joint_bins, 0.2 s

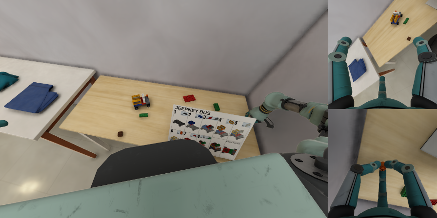R joints 47 72 -85 60 115 -62 -60, 355 -646 64, 0 0 -100, 48 88 0, 10, tips 0 -12 146, 12 7 145, -11 7 146. L joints -30 68 74 122 -109 105 -142, 347 463 496, 66 -35 -66, -56 -82 -12, 142, tips 0 82 147, 71 -41 147, -71 -41 147. Torso joints 471. Base. Head -10 56. Camera 94 -12 755, 56 -9 -83, -17 -99 0

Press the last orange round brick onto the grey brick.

132 134 129 137 126 122 135 0 128 128 128 128 128 128 128 128 128 128 128 128 128 128 128 128 255 128 128 128 128 128 128 128 128 128 128 128 128 128 128 128
